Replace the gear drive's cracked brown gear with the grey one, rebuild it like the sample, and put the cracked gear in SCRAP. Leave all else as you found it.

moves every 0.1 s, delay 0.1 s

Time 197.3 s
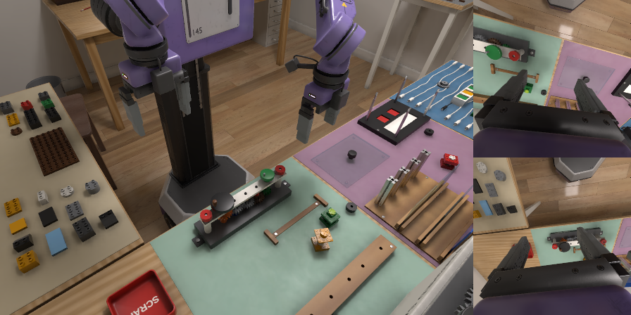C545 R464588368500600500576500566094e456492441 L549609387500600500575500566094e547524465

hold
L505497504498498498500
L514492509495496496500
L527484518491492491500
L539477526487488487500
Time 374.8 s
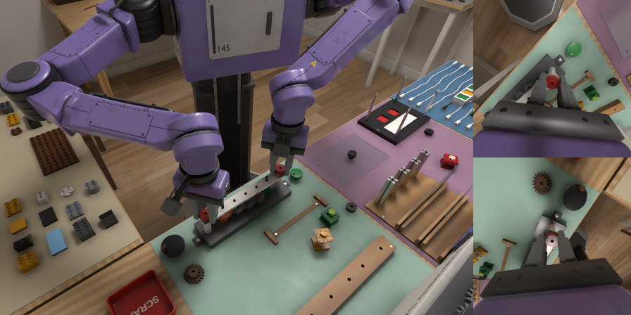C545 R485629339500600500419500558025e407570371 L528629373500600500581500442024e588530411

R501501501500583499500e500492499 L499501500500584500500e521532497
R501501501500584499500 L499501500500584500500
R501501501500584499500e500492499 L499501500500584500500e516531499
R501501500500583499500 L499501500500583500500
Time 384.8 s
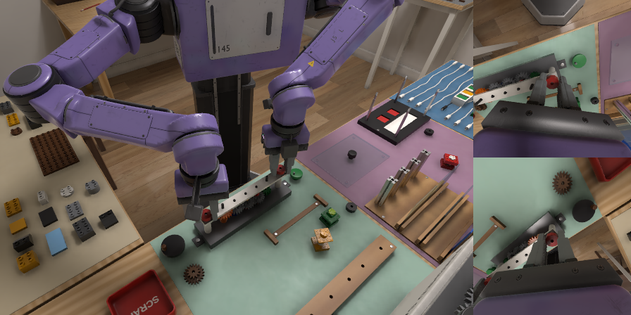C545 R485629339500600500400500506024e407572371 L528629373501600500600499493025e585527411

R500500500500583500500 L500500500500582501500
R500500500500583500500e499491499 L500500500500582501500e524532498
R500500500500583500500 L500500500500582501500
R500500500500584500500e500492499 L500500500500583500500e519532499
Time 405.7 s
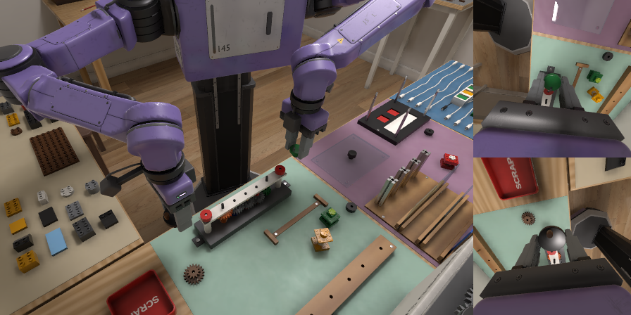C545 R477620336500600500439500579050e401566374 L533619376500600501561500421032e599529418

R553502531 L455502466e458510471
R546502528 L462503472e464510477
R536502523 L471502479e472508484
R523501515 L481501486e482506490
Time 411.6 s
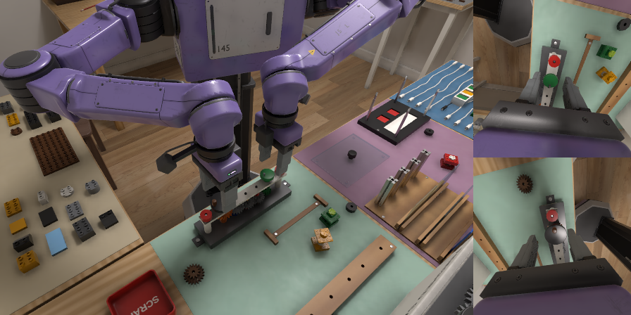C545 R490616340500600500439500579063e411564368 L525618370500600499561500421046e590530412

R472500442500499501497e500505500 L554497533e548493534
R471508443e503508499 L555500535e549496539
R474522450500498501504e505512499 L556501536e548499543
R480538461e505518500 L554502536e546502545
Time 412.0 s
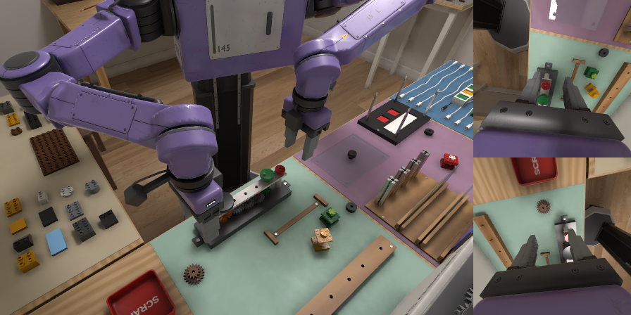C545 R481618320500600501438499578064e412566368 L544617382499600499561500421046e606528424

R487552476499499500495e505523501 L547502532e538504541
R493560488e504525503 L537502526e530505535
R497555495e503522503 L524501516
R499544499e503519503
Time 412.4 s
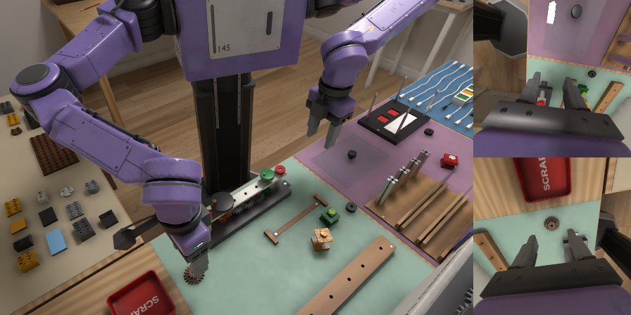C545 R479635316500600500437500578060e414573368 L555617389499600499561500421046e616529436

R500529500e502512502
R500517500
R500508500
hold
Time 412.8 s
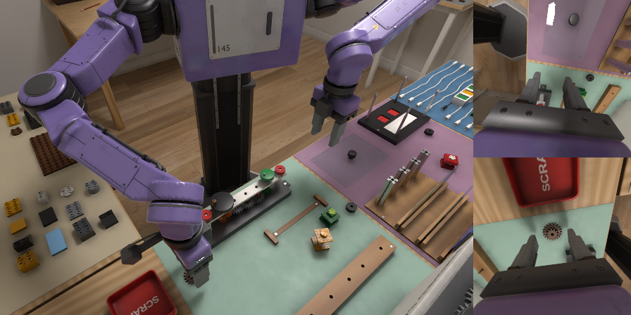C545 R479641316500600500437500578060e414576369 L556617390500600500561500421046e617529437

hold
hold
hold
R500506500500501500500
R500513500500502500500
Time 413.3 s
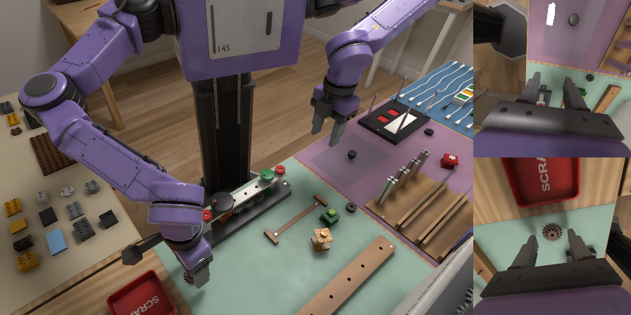C545 R479641316500600500437500578060e414576369 L556617390500600500561500421046e617529437

R500518501
R501518501
R500513500
hold
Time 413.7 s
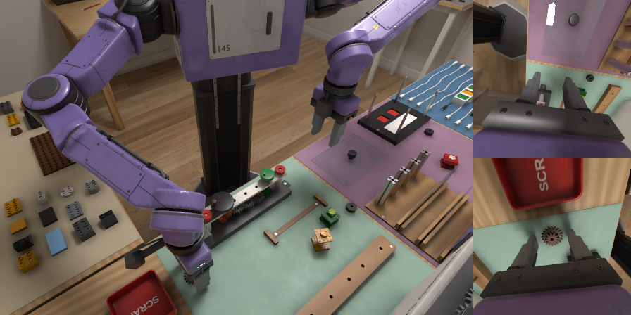C545 R479647316500600500439500579060e415578369 L556618390500600500561500421046e617529437

hold
hold
hold
R500500500500500500460
R500500500500500500460
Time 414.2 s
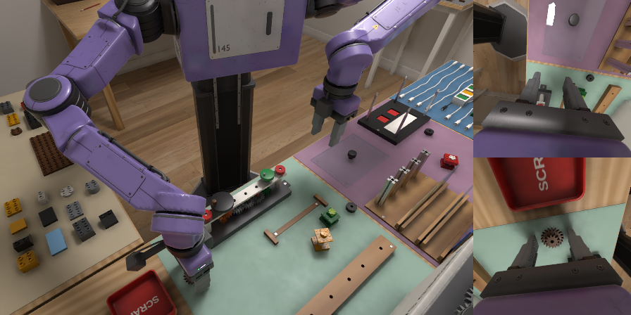C545 R479647316500600500439500579055e415578369 L556618390500600500561500421046e617529437

R500500500500500500460
R500500500500500500490
R500500500500500500490
R500500500500500500490
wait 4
R500491500
R500481500
R500472500e496491499
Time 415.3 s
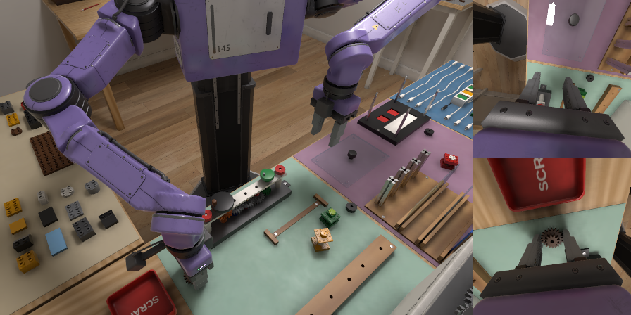C545 R479645316500600500439500579042e415577369 L556618390500600500561500421046e617529437

R500469501e496490499
R500467501e497491499
R499467499
R491469493
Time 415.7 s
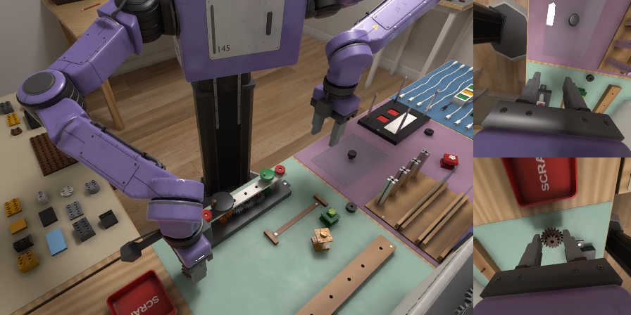C545 R479637316500600500439500579042e414574369 L556617390500600500561500421046e617529437

R481473486
R468482478
R458491471
R451498466e493499503
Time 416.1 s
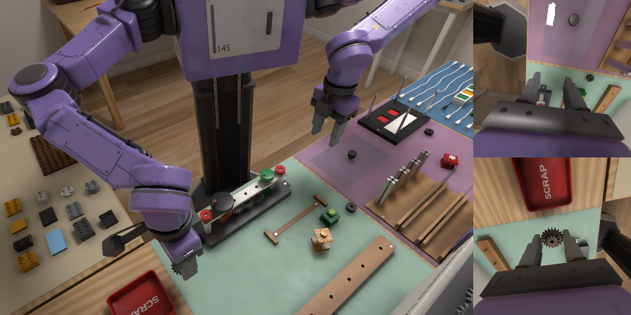C545 R473629311500600500438500579042e411571369 L556618390500600500561500421046e617529437

R451501465e496502502
R461507472
R473511481
R485512490
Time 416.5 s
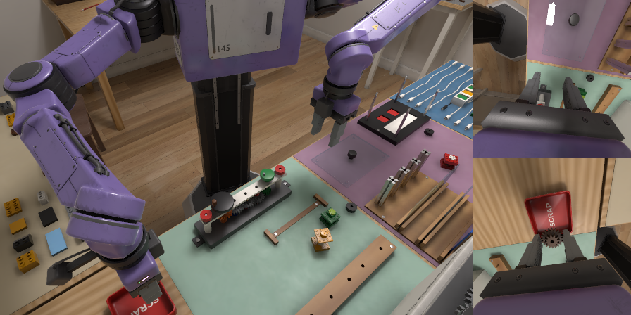C545 R459630301500600500439500579042e410571370 L556618390500600500561500421046e617529437

R492509495
hold
hold
hold
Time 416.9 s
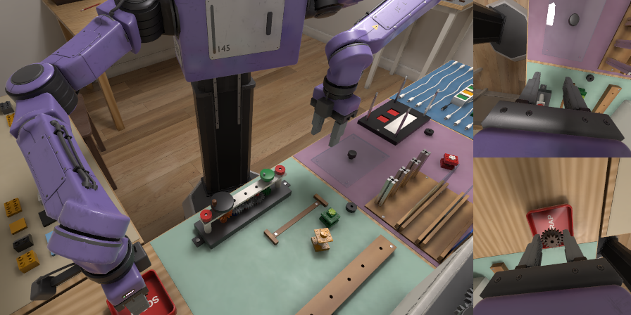C545 R456632299500600500438500579042e410572370 L556617390500600500561500421046e617529437

hold
hold
R499512500500501500500
R499524500
R499535500
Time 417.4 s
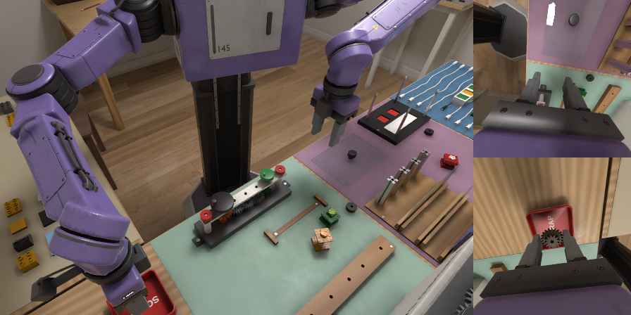C545 R455635299500600500439500579042e411573370 L556617390500600500561500421046e617529437

R500538500
R500532500e506514500
R499523500500500500500
hold
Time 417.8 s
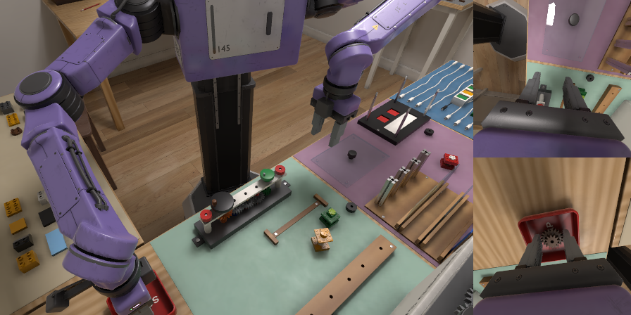C545 R455646299500600500439500579042e412577370 L556618390500600500561500421046e617529437

R500505500
hold
hold
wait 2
R500501500500500500510
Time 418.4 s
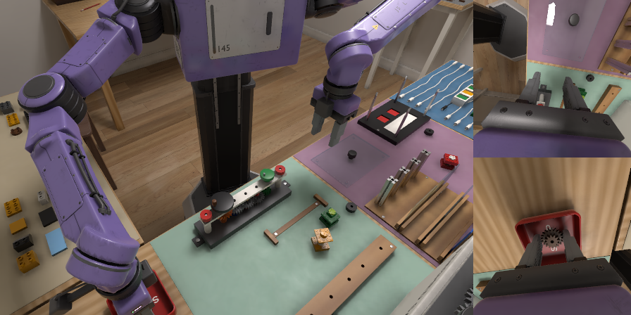C545 R455647299500600500439500579042e413578370 L556618390500600500561500421046e617529437

R500501500500500500509
hold
hold
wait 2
R500485500
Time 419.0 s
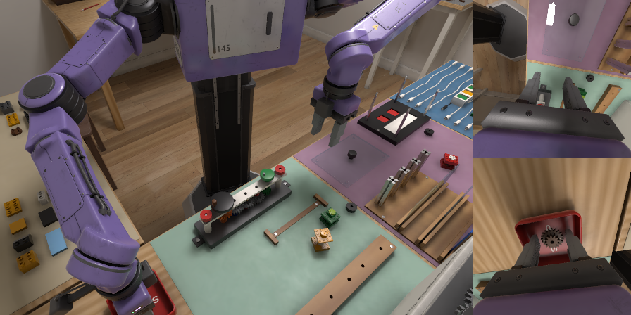C545 R455647299500600500439500579051e413578370 L556617390500600500561500421046e617529437

R500469500
R500449500
R500438501e492479499 L500500501
R498436503e490480502
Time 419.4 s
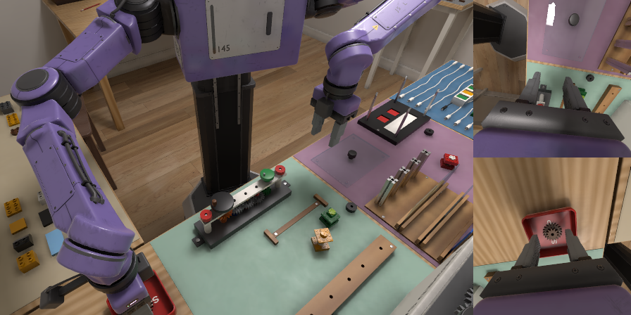C545 R455635299500600500439500579051e410572370 L556618390500600500561500421046e617529437

R495442507
R490450512
R487458517
R486467518
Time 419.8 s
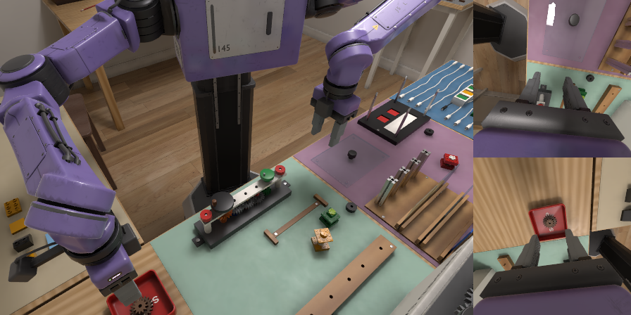C545 R453618302500600500439500579051e406567371 L556618390500600500561500421046e617529437

R488476516
R493485510
hold
hold
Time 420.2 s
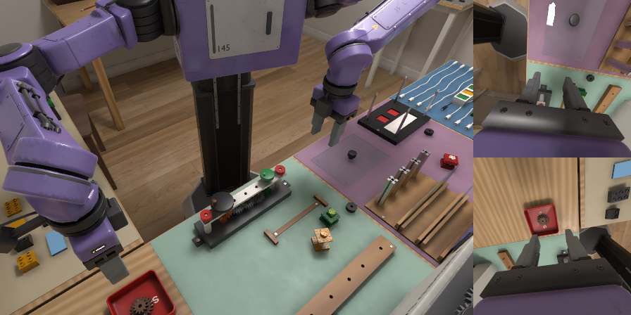C545 R450611306500600500439500579051e402564374 L556618390500600500561500421046e617529437

hold
hold
hold
hold
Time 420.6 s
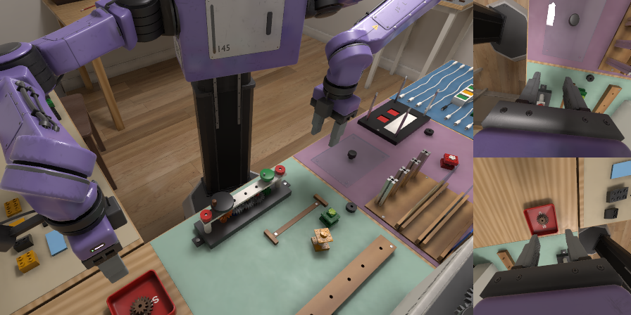C545 R450611306500600500439500579051e402564374 L556618390500600500561500421046e617529437

hold
hold
hold
hold
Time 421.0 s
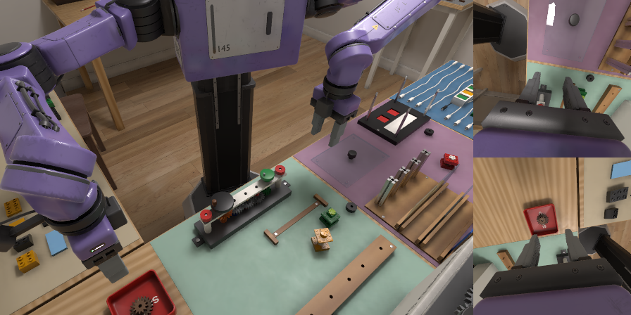C545 R450611306500600500439500579051e402564374 L556618390500600500561500421046e617529437

done
